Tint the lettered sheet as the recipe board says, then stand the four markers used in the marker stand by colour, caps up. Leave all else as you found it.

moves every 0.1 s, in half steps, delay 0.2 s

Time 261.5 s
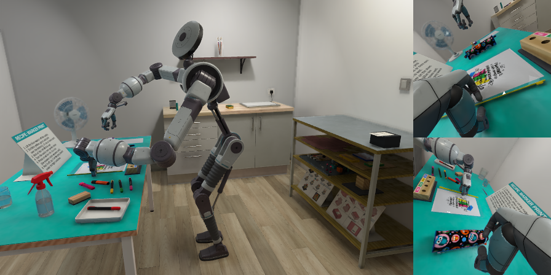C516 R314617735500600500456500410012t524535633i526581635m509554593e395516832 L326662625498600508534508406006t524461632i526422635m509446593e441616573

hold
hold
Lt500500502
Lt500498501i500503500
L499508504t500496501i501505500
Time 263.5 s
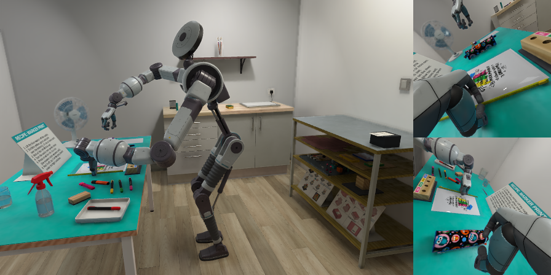C516 R314617735500600500456500410012t524535633i526581635m509554593e395516832 L326662626498600508534508406000t524453632i528434634m509446584e441616574

L500502500t501494498i501505498m500499497
L500500500t501493498i501506498
L500494502m500500498
L500490502t501493497i501506497m500500498
L500486500i501507497
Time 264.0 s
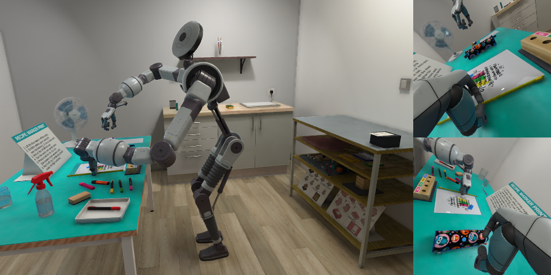C516 R314618735500600500456500410012t524535633i526581635m509554593e395516832 L326662626498600508534508406000t525452632i528434635m509444581e441616574

L500482500t501493497
L500474500
L500468500
L500464498
L500468498
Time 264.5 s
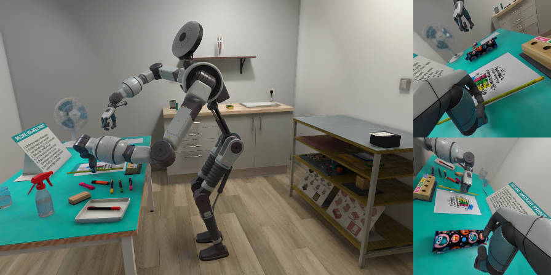C516 R314618735500600500456500410012t524535633i526581635m509554593e395516832 L326656626498600508534508406000t525452633i528434635m509444579e440615572

L500476498
L500486500
hold
hold
hold
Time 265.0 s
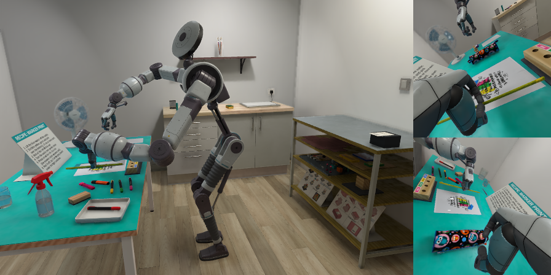C516 R314618735500600500456500410012t524535633i526581635m509554593e395516832 L326650626498600508534508406000t525452633i528434635m509444579e440613571

hold
L500496502
L499490506
L498480511
L497474515
L495466519
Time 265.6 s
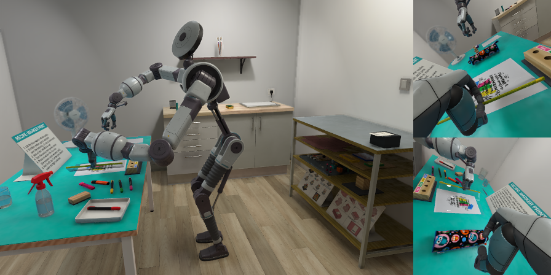C516 R314618735500600500456500410012t524535633i526581635m509554593e395516832 L326648627498600508534508406000t525452633i528435635m509444579e439613571

L496460525
L495454527
L495454529
L495452531
L495452531
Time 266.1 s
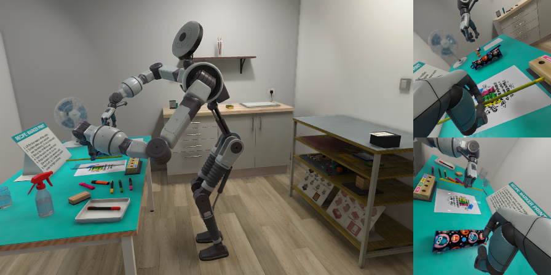C516 R314618735500600500456500410012t524535633i526581635m509554593e395516832 L325638634498600508534508406000t524452633i528434635m509444579e435611572

L495454531
L494454534
L494456536
L495458538
L493460540
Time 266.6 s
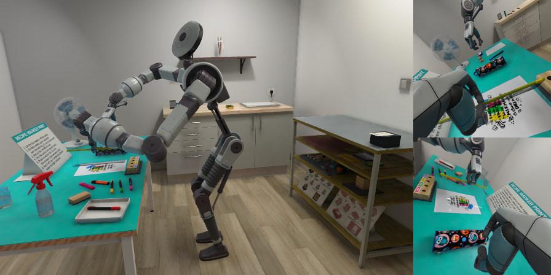C516 R314618735500600500456500410012t524535633i526581635m509554593e395516832 L324626642498600508534508406000t524452633i528434635m509444579e429608575

L493458540
L493462540
L493462542
L493464540t501492496i501508495
L495464538
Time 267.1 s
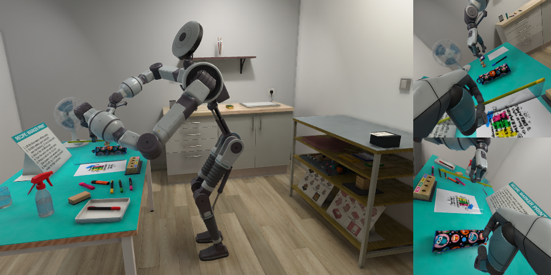C516 R314618735500600500456500410012t524535633i526581635m509554593e395516832 L322616653498600508534508406000t524452633i528435635m509444579e422606580

L494464536
L496466533
L496466525
L497466519
L498468511
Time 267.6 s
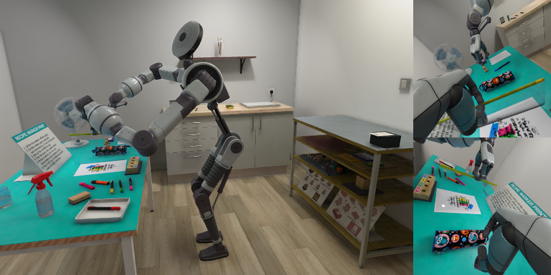C516 R314618735500600500456500410012t524535633i526581635m509554593e395516832 L321607662498600508534508406000t524452633i528435635m509444579e415603584

L499470504
L500478502
L500488500
hold
hold
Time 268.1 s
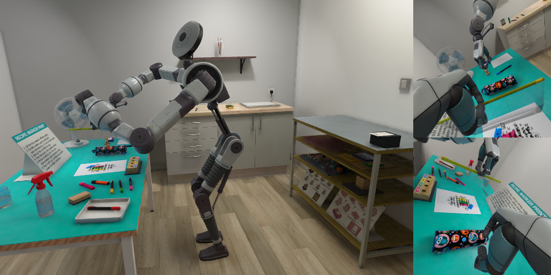C516 R314618735500600500456500410012t524535633i526581635m509554593e395516832 L321600663498600508534508406000t524452633i528435635m509444579e413600585

hold
hold
hold
hold
hold
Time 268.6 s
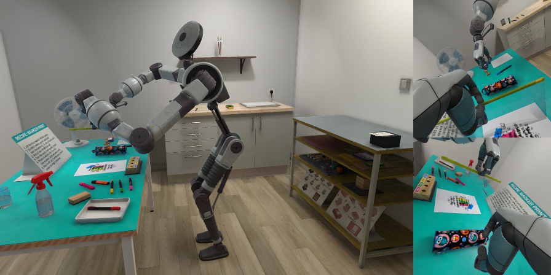C516 R314618735500600500456500410012t524535633i526581635m509554593e395516832 L320600663498600508534508406000t524452633i528435635m509444579e413600585

hold
hold
R504492497498498500500 L500492500
R508482497496496501500 L500484500
R513466496492492501500 L500468500
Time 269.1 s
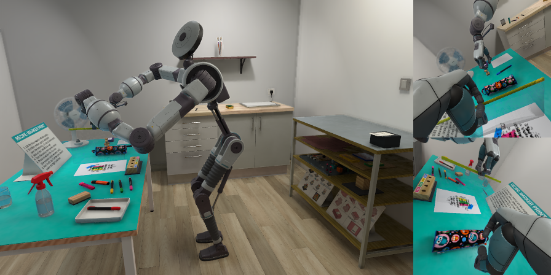C516 R314617734500600499456500410012t524535633i526581635m509554593e396516832 L320600663498600508534508406000t524452633i528435635m509444579e412600585

R521452492489490504500 L500456502
R528434489485486505500 L500442500
R534422486482484503500 L502438500
R536416483480482504500 L503436495500498500500
R536418483480482504500 L506440491500496500500
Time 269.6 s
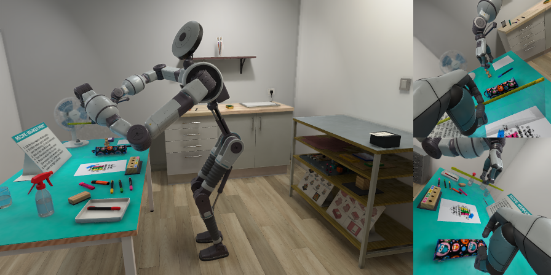C516 R320603732497599489466489407012t524535633i526581635m509554593e404518839 L320588663498600508534508406000t524452633i528435635m509445579e408595585

R532428486482484503500 L512448477500494500500
R524442488486488502500 L522458462498490498500
R517462491490492502500 L531468446498484498500
R511476494494494501500 L537472436498480498500
R506488497496496499500 L540478430497478496500
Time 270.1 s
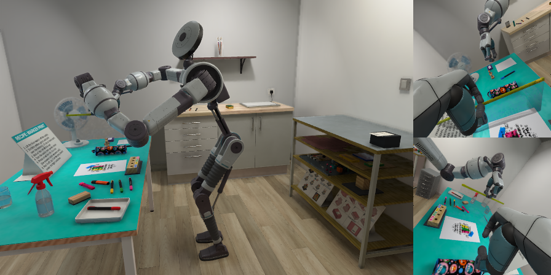C516 R327586728495597475479475406012t524535633i526581635m509554593e411521844 L325575655498600506541507409000t524452633i528435635m509444579e409590579

L540478430497478496500
L540478430498480498500
L540476430498480498500
L542478429497480496500
L542478429497478496500
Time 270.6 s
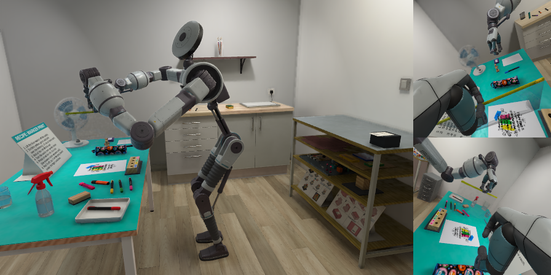C516 R328584727496596473480473406012t524535633i526581635m509554593e411521845 L336569635498600504560504420000t524452633i528435635m509444579e420589565

L540478430498478498500
L540476432498480498500
L540478432497480496500e544490460
L540478432497480496500
L536480439497480496500
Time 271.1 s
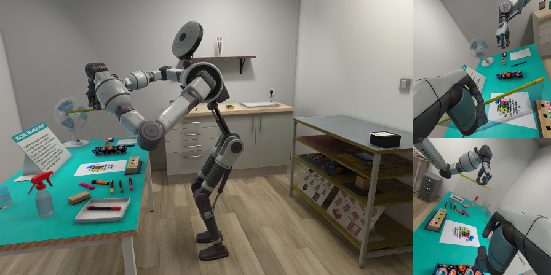C516 R328584727496596473480473406012t524535633i526581635m509554593e411521845 L346564618499600502573502432000t524452633i528435635m509445579e432586552

L531480446498484498500e547472457
L522488462498488498500e543466458
L514492475e533470468
L506498491500498498500e515484483
hold
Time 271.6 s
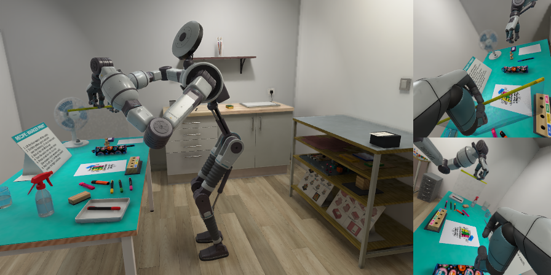C516 R328584727496596473480473406012t524535633i526581635m509554593e411521845 L353560605500600500581500441000t524452633i528435635m509445579e443579542

hold
hold
hold
hold
hold
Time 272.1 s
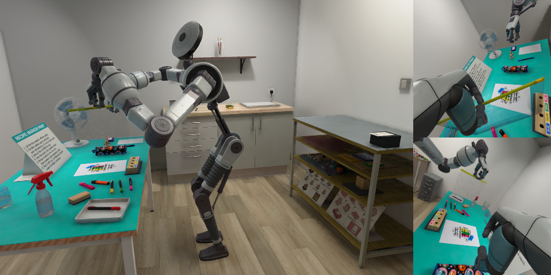C516 R328584727496596473480473406012t524535633i526581635m509554593e411521845 L353560605501600500581500442000t524452633i528435635m509445579e444578542

hold
hold
hold
hold
hold
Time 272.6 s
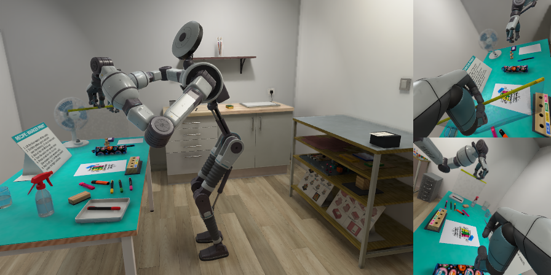C516 R328584727496596473480473406012t524535633i526581635m509554593e411521845 L353560605501600500581499442000t524452633i528435635m509445579e444578542

R500498498
R499494492496500503500
R497488484493500505500e500496500
R496482478489498506500
R495474470485498509500
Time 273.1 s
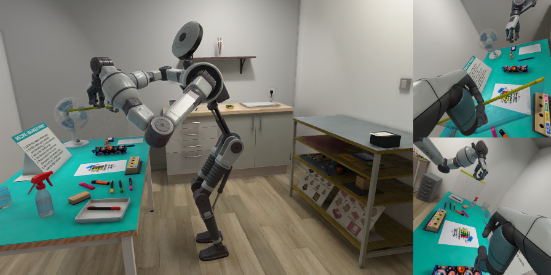C516 R328583726495596471481471406012t524535633i526581635m509554593e411521845 L353560605501600500581499442000t524452633i528435635m509445579e444578542

R492470465482498511500 L500500498
R491462461480500514500
R488456457476500514500
R486450456475502517500e493512495
R480446457473506517500e493512495
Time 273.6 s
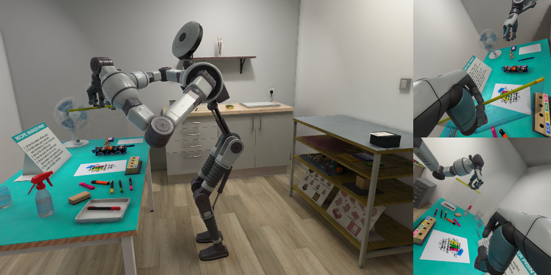C516 R325574716486589456486454412012t524535633i526581635m509554593e410524844 L353560605501600500581499442000t524452633i528435635m509445579e444578542

R476440458473508519500e496518499
R475442462473512519500e496526499
R470438469473514519500e498526500
R467436475473518519500e498528498
R462440482475522519500e498532498
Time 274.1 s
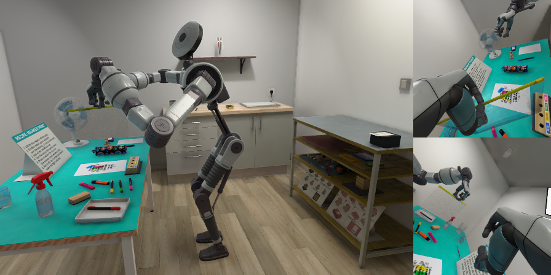C516 R317556704466571438488432428012t524535633i526581635m509554593e408528843 L353560605501600500581499442000t524452633i528435635m509445579e444578542

R460448491480526516500e498534498
R460456501484528513500e500536500
R459462509488530510500
R462476517495532505500
R465490523500532500500e502538500
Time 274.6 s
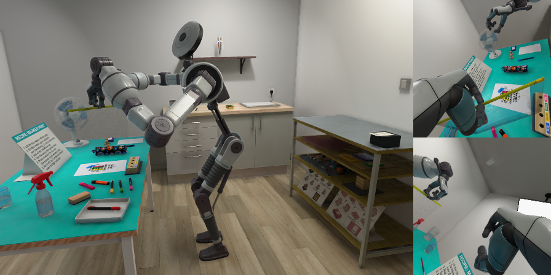C516 R307543703446558439482421441012t524535633i526581635m509554593e408535843 L353560605501600500581499442000t524452633i528435635m509445579e444578542

R472500525506530497500e502544498
R481520528511526492500e504544499
R491528530516522489500e506538501
R503540530520516484500e508538501
R514546530523510482500e508534501
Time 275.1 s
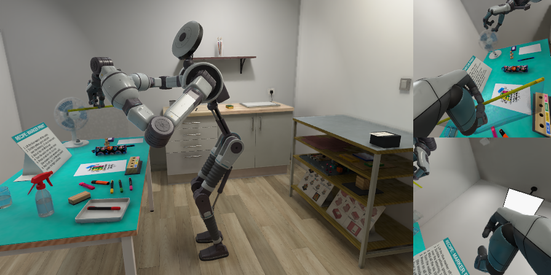C516 R300546711436564458464426443012t524535633i526581635m509554593e409543843 L353560605501600500581499442000t524452633i528435635m509445579e444578542

R516550530523504480500e506530499
R515554528522500478500e504526497
R514550524520494476500e501522496
R518548521518490476500e502518498
R524546518514486477500e501522496
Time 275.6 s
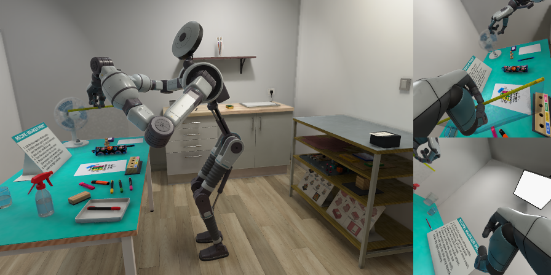C516 R304560719449582474451447431012t524535633i526581635m509554593e411551843 L353559605501600500581500442000t524452633i528435635m509445579e444578542

R531538515512482477500e501522496
R537532512510478478500e501520496
R540526509509476480500e502520498
R542520507505474483500e501518496
R541516505503472485500e501518496
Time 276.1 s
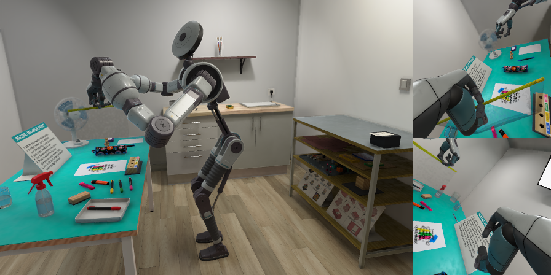C516 R314570723470592476455464418012t524535633i526581635m509554593e411556842 L353560605501600500581499442000t524452633i528435635m509445579e444578542

R541508503500472488500e501516496
R539504503498474488500e502516498
R537500503496476491500e501514496
R533498504497476492500
R531496503495478493500
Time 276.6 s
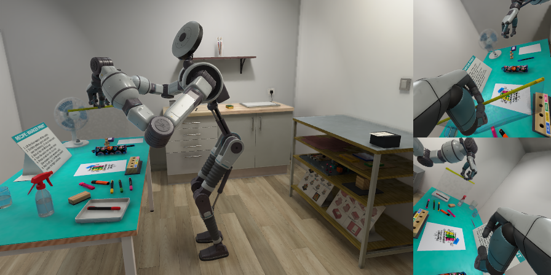C516 R326572724486594470473467409012t524535633i526581635m509554593e413561842 L353560605501600500581499442000t524452633i528435635m509445579e444578542

R527494503495482495500
R523494502495484497500
R519494503495486497500
R514496501495488497500
R510496500498492498500
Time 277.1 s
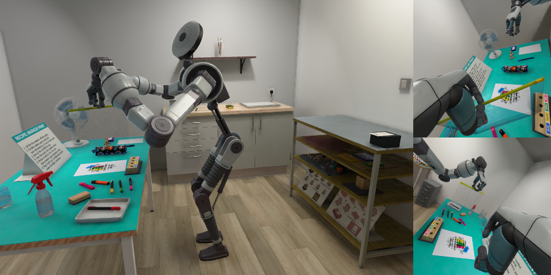C516 R333570724495593464488463408012t524535633i526581635m509554593e414563842 L353560605501600500581499442000t524452633i528435635m509445579e444578542

R504498501498496498500
hold
R500500500
hold
hold
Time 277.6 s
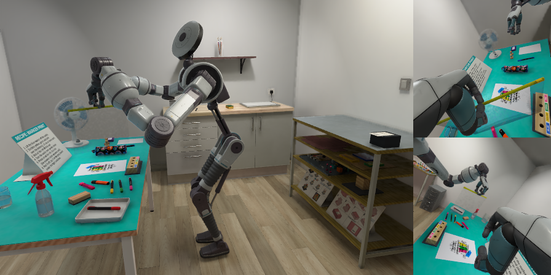C516 R334570724496593462491462408012t524535633i526581635m509554593e414563842 L353560605501600500581499442000t524452633i528435635m509445579e444578542

B500500501
B498501509
B494503526
R502500498 B489506545
B486507557
B485508559
B487507552
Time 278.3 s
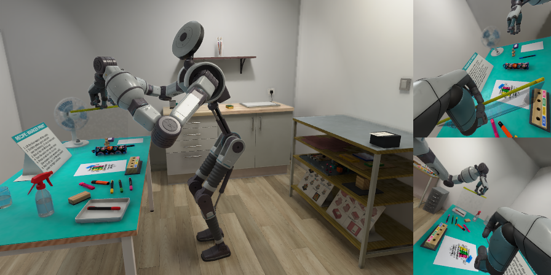C516 R335571709500592462499462408012t524535633i526581635m509554593e402563830 L364560592501600500586499449000t524452633i528435635m509445579e465578535

B491505537
B496502517
B499500504
B500499500
B500500503
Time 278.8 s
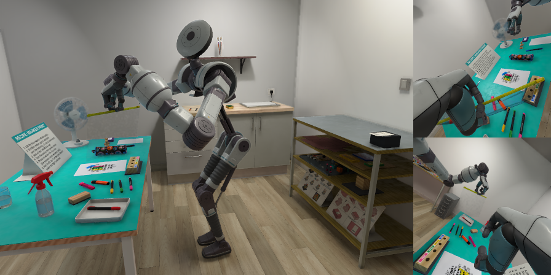C516 R341570684505593463512463408012t524535633i526581635m509554593e392563816 L386560572500600501592500461000t524452633i528435635m509445579e489578530

B499501506
B498501508
B498501509
B497502511
B497502512
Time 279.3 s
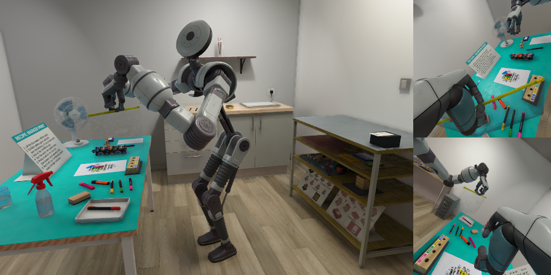C516 R342570680506593463513462408012t524535633i526581635m509554593e390563814 L389560569501600500593500463000t524452633i528435635m509445579e492578530

L500500500 B497502513
B497502514
B496502516
B496502517
B496502517
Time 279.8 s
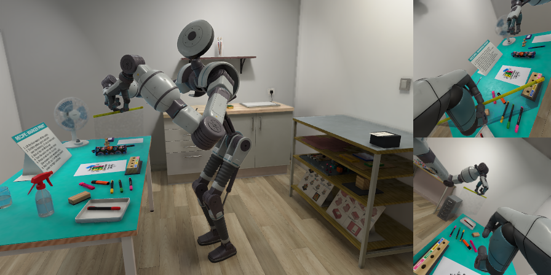C516 R344570673507593463517462409012t524535633i526581635m509554593e386563807 L396560564501600500594499467000t524452633i528435635m509445579e502578529

B496502517
B496502518
B496503518
B495503518
B495502518
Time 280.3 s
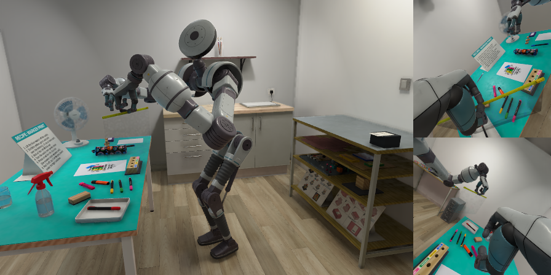C516 R348570662510593464523462410012t524535633i526581635m509554593e381563799 L407560557501600500596499473000t524452633i528435635m509445579e515578529

B496502518
B496502517
B496502516
B496502516
B497502515
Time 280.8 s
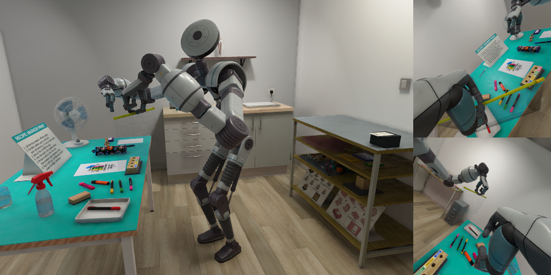C516 R353570651512593464529462412012t524535633i526581635m509554593e377563790 L420560550501600501598499480000t524452633i528435635m509445579e528578529

B497502514
B497502512
B497502511
B498501509
B498501508
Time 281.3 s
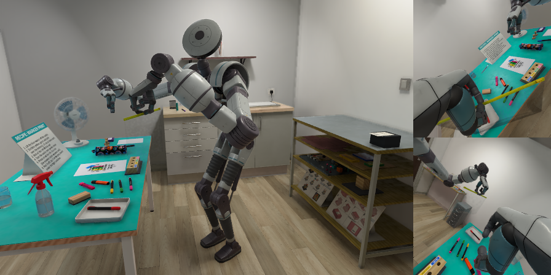C516 R358570643514593465534462414012t524535633i526581635m509554593e375563783 L429560545501600501599500485000t524452633i528435635m509445579e538578530

B499501506
B499501505
hold
hold
B500500500
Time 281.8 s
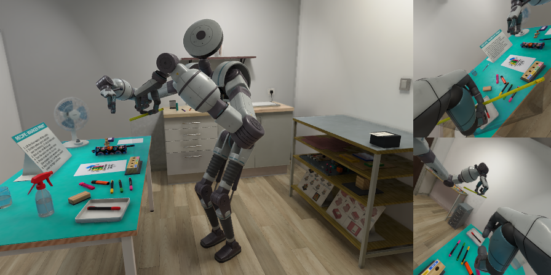C516 R359570639515593465535462414012t524535633i526581635m509554593e373563780 L432560544501600501599499487000t524452633i528435635m509445579e542578531

B500500501
B499500502
B499500503
B499500503
B500500503
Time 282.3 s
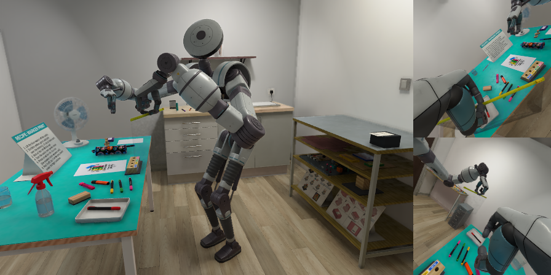C516 R360570639515593465536462415012t524535633i526581635m509554593e373563780 L433560543501600501599499487000t524452633i528435635m509445579e543578531

B499501504
B499501505
B499501505
B499501505
B498501506
